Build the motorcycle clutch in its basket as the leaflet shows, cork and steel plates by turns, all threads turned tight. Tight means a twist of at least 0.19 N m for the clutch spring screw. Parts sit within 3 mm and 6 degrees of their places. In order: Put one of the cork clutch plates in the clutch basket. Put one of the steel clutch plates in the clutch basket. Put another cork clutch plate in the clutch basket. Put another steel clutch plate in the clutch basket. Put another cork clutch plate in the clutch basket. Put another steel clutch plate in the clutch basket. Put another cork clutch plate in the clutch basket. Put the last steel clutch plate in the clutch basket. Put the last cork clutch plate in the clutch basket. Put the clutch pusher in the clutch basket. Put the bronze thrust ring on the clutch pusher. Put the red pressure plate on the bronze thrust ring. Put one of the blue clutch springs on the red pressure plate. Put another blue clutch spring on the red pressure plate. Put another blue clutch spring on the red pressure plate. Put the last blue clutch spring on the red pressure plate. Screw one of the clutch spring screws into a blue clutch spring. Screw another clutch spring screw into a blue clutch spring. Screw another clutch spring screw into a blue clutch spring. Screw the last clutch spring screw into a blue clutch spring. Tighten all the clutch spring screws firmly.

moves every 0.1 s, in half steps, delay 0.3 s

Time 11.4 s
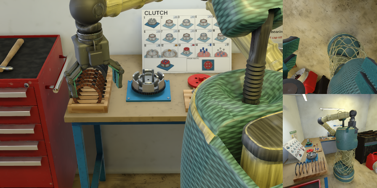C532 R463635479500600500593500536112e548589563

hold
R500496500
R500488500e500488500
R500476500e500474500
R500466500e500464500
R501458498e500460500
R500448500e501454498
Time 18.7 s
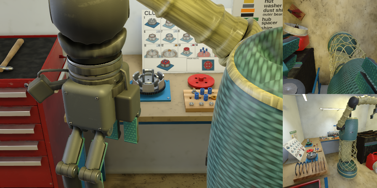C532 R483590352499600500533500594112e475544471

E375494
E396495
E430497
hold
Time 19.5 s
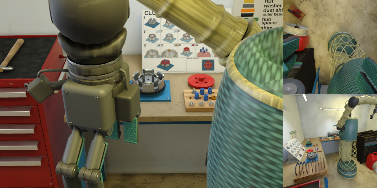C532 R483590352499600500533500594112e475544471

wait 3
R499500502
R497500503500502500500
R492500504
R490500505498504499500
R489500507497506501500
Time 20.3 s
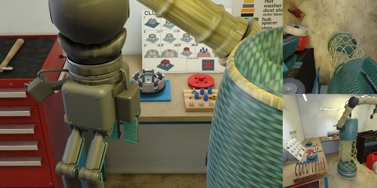C532 R483590352499600500533500594112e475544471

R486498510497506501500
R485498512496506499500
R483500513496508499500
R478500516496508501500
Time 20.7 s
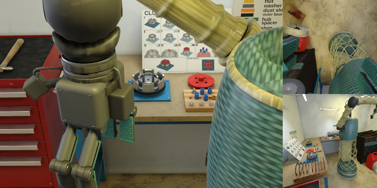C532 R481590353499600499536501593112e475545473

R475500517496508501500
R476500522496510499500
R473500523496512499500e506500532
R469502523496514501500
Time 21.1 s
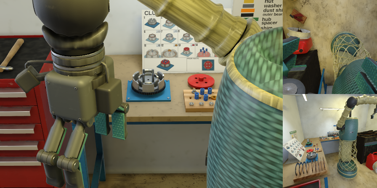C532 R477590356499600496541504591112e475546478

R468502525494514500500
R467502529494514500500
R461502534494516500500
R461502535494516500500
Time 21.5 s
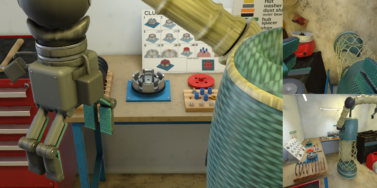C532 R471590361499600493549507587112e476547485

R460504537494518500500
R460506539492518499500e511508550
R458506543492518499500
R457508547492520499500
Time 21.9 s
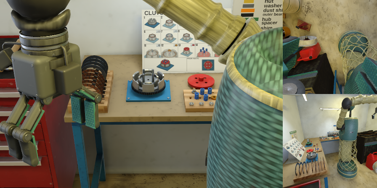C532 R462591368498599488559511580112e476549494

R456508549492522499500
R455510553492522497500
R454514556492522497500e517516556
R453516558490524499500e520516559
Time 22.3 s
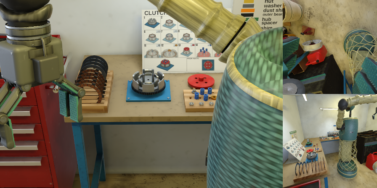C532 R453592378497598482570515570112e478552505

R454516563490524499500e522518560
R455516565491524497500
R456520570491526497500
R455524571491526497500
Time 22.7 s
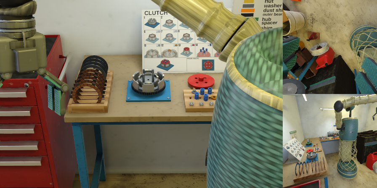C532 R443595390495597476582518555112e482556518

R456524576491526497500
R459526579491528497500
R460530582491528497500e537522561
R463532585491528497500
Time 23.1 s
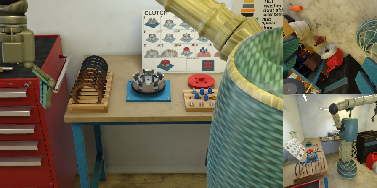C532 R433600406492595470591520537112e487562532

R465536587491530497500
R468540590491530495500
R471542594489530494500
R474544597489530494500
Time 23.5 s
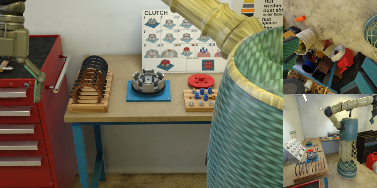C532 R424606424487593464597519515112e495568545

R478546598489530494500
R482550599489532494500e556530552
R485554602491532495500
R485558609494530500500
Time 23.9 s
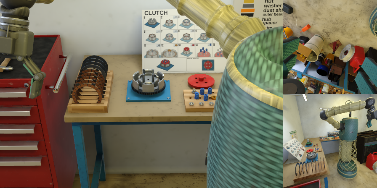C532 R417616445483590460598515490112e505576559

R480564624500526506500e571528551
R473570645513518517500e572514543
R468568658528508530500e574504537
R470558659540496537500e570496530
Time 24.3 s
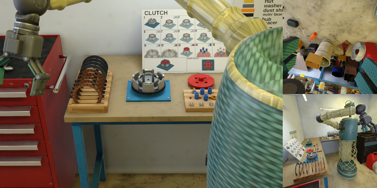C532 R413628469475588459594511466112e518584571

R477546652547490535500e564490523
R484538649551486532500e561490520
R491534647551484530500e561490518
R501532644552482528500e565496520
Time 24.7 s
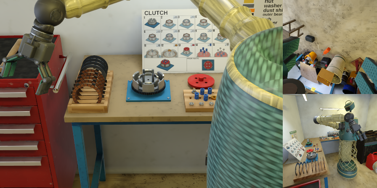C532 R407643503456586476587534465112e534586580

R511528639553480524500e564498517
R518526628554476520500e565500515
R526528618556476516500e563504515
R533530610555474512500e563510515
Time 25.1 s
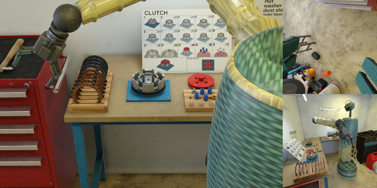C532 R405652535439579500579561493112e548585584

R535530596554472509500e558506511
R529530577555472506500e542498506
R513524549556470502500e511484497
R491514520558470498500e477460486
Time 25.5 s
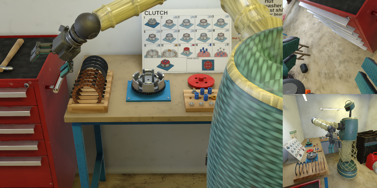C532 R411658563428567517568565533112e563587588

R475504500554472497500e451444477
R469498492550474496500e441434470
R473494493548474495500e440432465
R476490496548474495500e445434463
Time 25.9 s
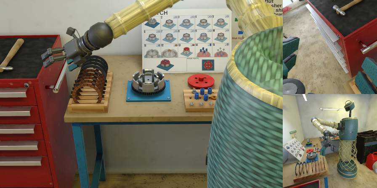C532 R414664575421556525554544572112e566583587

R480488497546474494500e448434460
R484488499547474492500e451434456
R487484502547474492500e454434453
R490482505545474492500e457434452
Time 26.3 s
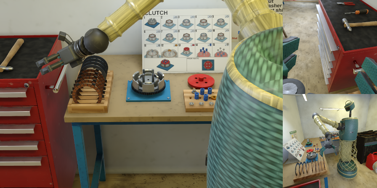C532 R408663574417549528538511592112e554569580

R493478508546474490500e460434449
R496476511546474490500e463436446
R499474515544476489500e466438442
R503472516544476487500e468438439
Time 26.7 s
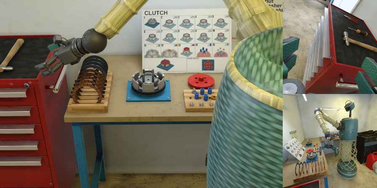C532 R405660574414543527517476595112e544555571

R506468519544476487500e470440437
R509466524542478487500e473442436
R513470530540482482500e475446437
R519476544535486476500e475450437
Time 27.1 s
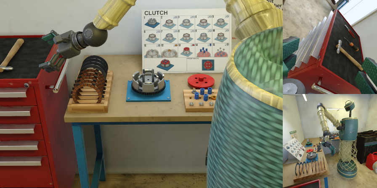C532 R404655577413542524496444582112e537542559

R528494566523498470500e469462441
R536514582509512467500e468478456
R537528578496522467500e470494471
R536534569489528469500e469502479
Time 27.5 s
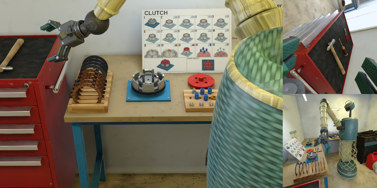C532 R408648584415547524475424560112e532531546

R537532559484530472500e468504483
R537528546483528475500
R536524537485526476500
R535518533484526478500
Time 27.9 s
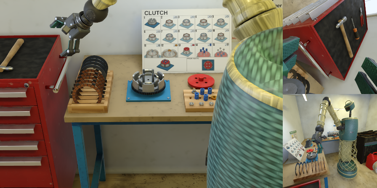C532 R415653602432565534465431563112e527529540

R532514530484524480500
R530510523483522482500e477510488
R528506516485520482500e473508485
R526502511485520482500e477506488
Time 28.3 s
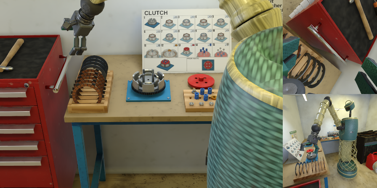C532 R422658610450579536467444576112e521530537

R523500508486518485500e478508491
R522500505485518487500e480508491
R518498502485516487500e482508492
R515494499487514489500e484508492
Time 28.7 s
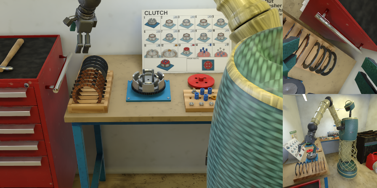C532 R430660616469590532475460588112e517531535

R514492496487514489500e484508491
R512490496487514489500e484508492
R509490492486512491500e485506493
R507490492488510492500e487506494
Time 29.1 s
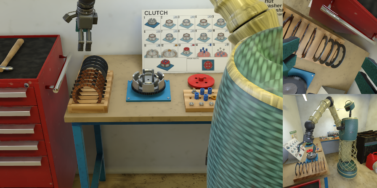C532 R434660617482595524483472595112e513533534

R507490492490510492500e489506494
R507490492489508494500e489506496
R505490491489508494500e489506496
R503490491491508495500e491504497
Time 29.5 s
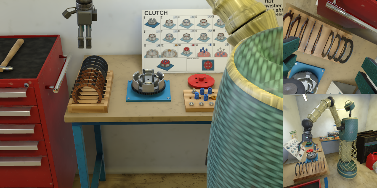C532 R436658615490598516490483598112e510535532

R501490490491506495500e491504497
R501490490491504495500e491506497
R501490492493504496500e493506496
R501492492494504498500e495504496
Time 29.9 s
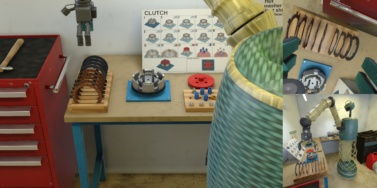C532 R438656614495600509496491600112e508535531

R500492494494504498500
R500494494496504499500
R502494494496502499500
R501494496497502497500
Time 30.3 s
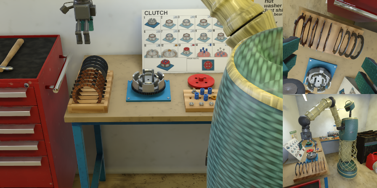C532 R438654612498600503499497600112e506536530

R499496497
hold
hold
hold
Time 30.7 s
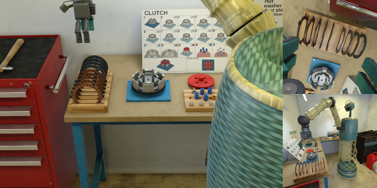C532 R438653611500600500501500600112e506537531

hold
hold
R501498496
hold
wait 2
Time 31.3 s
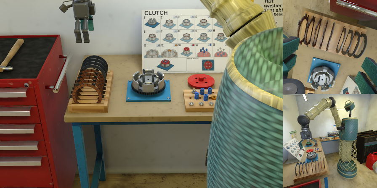C532 R438653611500600500502500600112e506537530

R498518499500500500460
R498542499500500500460
R498562499499500502460
R498572499499500502460e480532515
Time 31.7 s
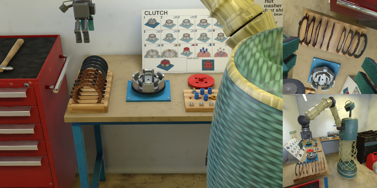C532 R438653611500600500502500600112e506537530

R501570498500500500460
R501564498500500500462
R501550498
R501536498
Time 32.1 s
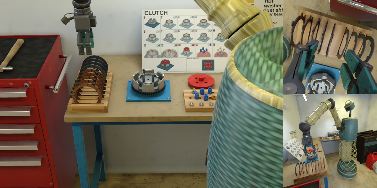C532 R438668611500600499502501600043e503543533

R501516498
R501504498
hold
hold
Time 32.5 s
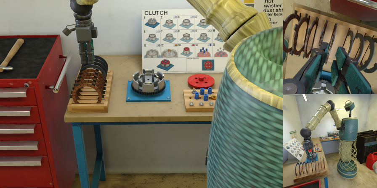C532 R438678611500600499502501600017e500549536

R503514499
R503532499502498501500
R502540501
R502536501
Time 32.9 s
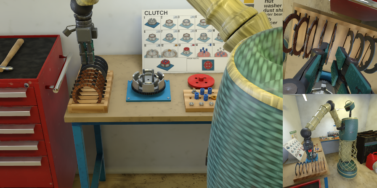C532 R438678611500600499502501600017e500549536

R503532499
R501526498
R499512497
R501502498
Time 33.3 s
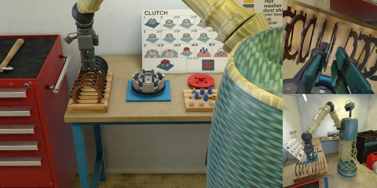C532 R438687611499600500501500600017e498553538

R501498498
R501498498501500498482
hold
R501500498500500500500
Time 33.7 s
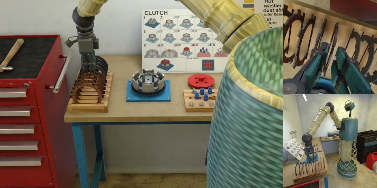C532 R438690611499600500501500600017e498555539

hold
R500486500
R498460499
R504434495503500503500
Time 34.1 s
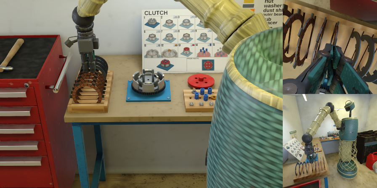C532 R438690611500600500501500600003e497555539

R514416490511498506500
R527416484518498510500e534414450
R537428477524498516500e542408444
R546444477527498520500
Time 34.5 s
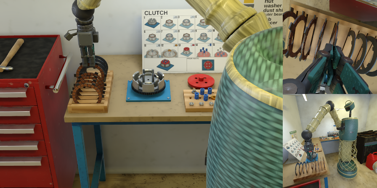C532 R439680611498600502501498600003e500550537

R551454479529496520500
R554470482530494518500
R559490488530494518500
R562508491530492518500
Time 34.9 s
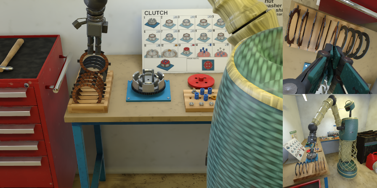C532 R447665606485597521500479598003e510530526

R565518494530490518500
R566520497530492516500
R565522496532494513500
R561522493535498508500
